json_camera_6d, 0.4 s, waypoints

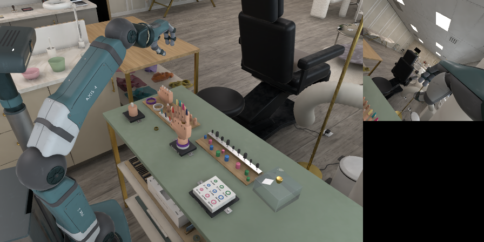R -49 -240 883, 28 37 89, 47 -86 20, 26, tips 15 26 125, 24 67 125, 6 67 125. Camera 870, -1 -81 -59
{"arm": {"position": [-0.049, -0.240, 0.883], "rotation": [-0.834, -0.363, 0.415, 0.474, -0.856, 0.204], "gripper": 0.026, "thumb": [0.015, 0.026, 0.125], "index": [0.024, 0.067, 0.125], "middle": [0.006, 0.067, 0.125]}}

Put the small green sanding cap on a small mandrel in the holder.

{"arm": {"position": [0.044, -0.126, 0.917], "rotation": [-0.698, -0.449, 0.558, 0.656, -0.714, 0.246], "gripper": 0.026, "thumb": [0.015, 0.026, 0.125], "index": [0.024, 0.067, 0.126], "middle": [0.006, 0.067, 0.126]}}
